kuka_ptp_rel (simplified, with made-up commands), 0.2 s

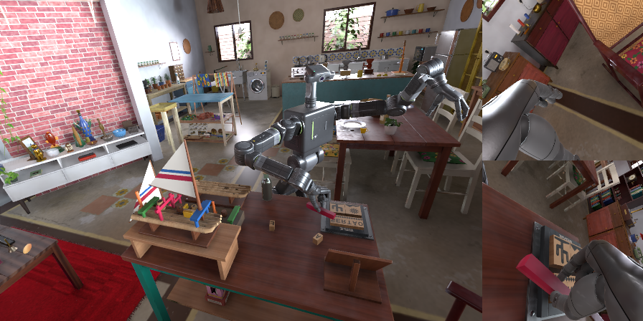R joints 68 84 -75 99 127 -67 -100, 385 -377 1027, 29 7 -95, -14 99 3, 6, tips 15 31 124, 16 61 125, 6 44 63, -10 41 57, -21 41 51. L joints 97 27 -46 74 55 -108 31, 568 206 1343, 0 0 -100, -100 0 0, 96, tips 15 12 123, 21 -106 124, 4 -106 125, -13 -107 122, -28 -104 102. Torso joints 387. Base. Camera 891 -1081 1710, -76 47 -45, 56 82 -10

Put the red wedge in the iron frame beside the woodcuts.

R: PTP_REL {A1 6.28, A2 -6.20, A3 -6.13, A4 4.05, A5 -1.79, A6 -0.58, A7 0.90}
R: GRIP(0.0)
L: PTP_REL {A1 0.14, A2 -0.08, A3 -0.01, A4 -0.17, A5 0.00, A6 -0.03, A7 -0.06}
SET_torso({t1 -0.9})
